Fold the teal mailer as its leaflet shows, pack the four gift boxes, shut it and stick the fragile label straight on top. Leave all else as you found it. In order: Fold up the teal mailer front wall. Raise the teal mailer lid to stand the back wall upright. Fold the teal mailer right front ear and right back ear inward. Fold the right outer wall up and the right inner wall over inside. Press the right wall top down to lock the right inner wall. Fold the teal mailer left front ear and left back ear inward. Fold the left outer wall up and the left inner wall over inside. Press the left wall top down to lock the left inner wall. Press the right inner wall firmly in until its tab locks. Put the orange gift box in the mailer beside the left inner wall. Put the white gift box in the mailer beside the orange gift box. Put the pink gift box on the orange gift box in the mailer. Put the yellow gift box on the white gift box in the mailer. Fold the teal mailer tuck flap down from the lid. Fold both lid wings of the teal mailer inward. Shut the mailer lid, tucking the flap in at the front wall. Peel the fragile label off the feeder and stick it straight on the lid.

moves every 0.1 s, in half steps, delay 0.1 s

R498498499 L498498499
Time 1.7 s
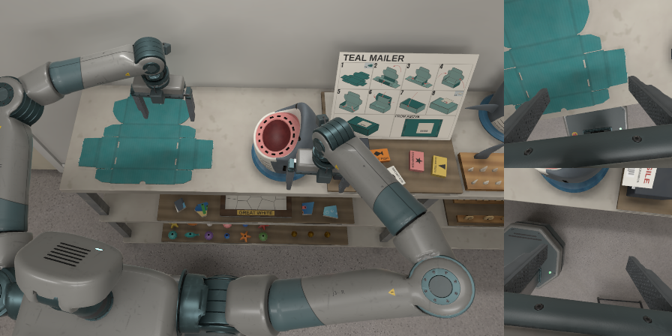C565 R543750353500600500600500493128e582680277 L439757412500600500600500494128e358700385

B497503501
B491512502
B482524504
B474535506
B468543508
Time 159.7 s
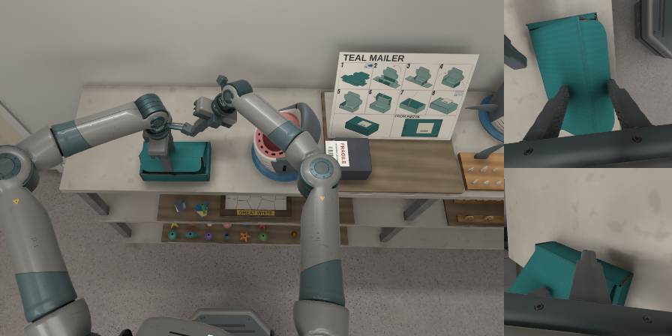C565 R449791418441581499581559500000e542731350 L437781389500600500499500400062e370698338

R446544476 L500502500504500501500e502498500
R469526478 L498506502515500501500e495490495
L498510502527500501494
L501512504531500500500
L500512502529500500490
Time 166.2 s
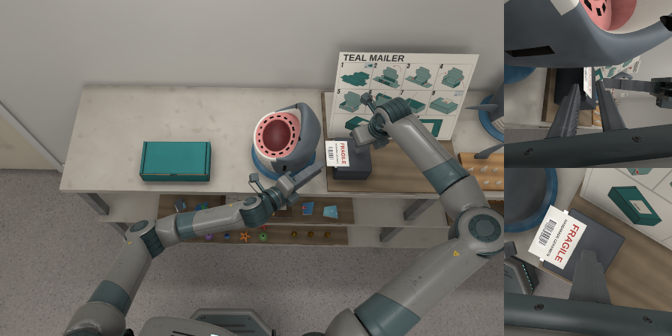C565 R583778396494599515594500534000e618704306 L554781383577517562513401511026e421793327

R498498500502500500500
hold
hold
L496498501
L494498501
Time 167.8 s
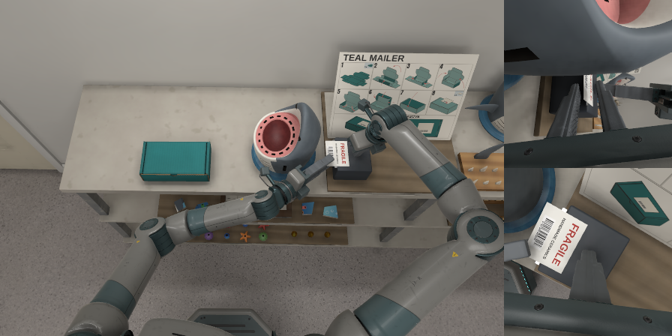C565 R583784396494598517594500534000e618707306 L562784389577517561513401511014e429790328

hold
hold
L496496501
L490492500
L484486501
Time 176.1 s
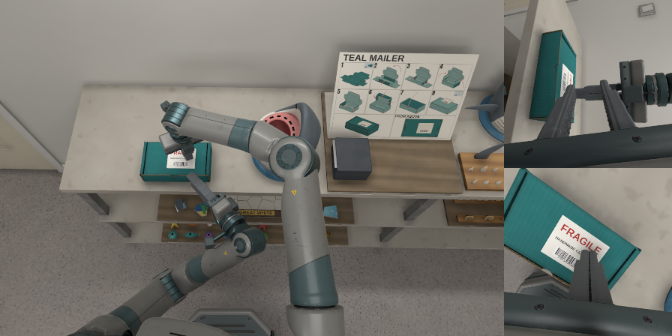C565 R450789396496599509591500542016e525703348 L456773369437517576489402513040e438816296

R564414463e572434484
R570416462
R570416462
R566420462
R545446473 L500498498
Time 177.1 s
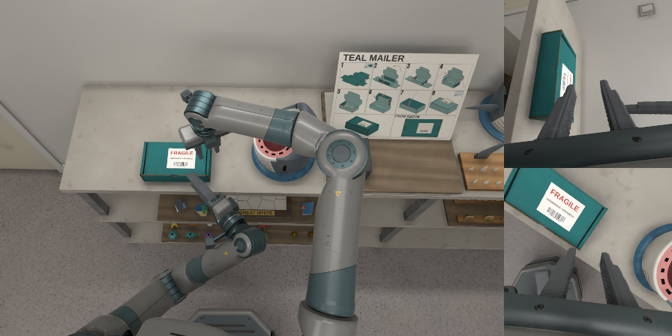C565 R468764386495599509591500542040e547685342 L456773369437517576489402513040e438816296

hold
hold
hold
hold
hold
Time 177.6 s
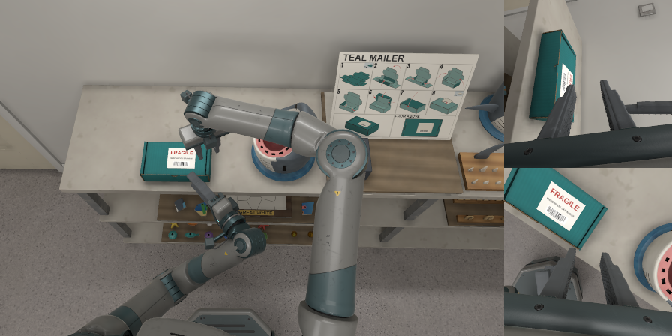C565 R468764386495599509591500542040e547685342 L456773369437517576489401513040e438816296

hold
hold
hold
hold
hold
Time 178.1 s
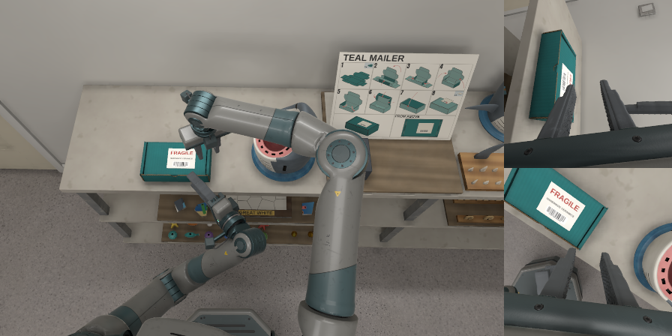C565 R468764386495599509591500542040e547685342 L456773369437517576489401513040e438816296

done
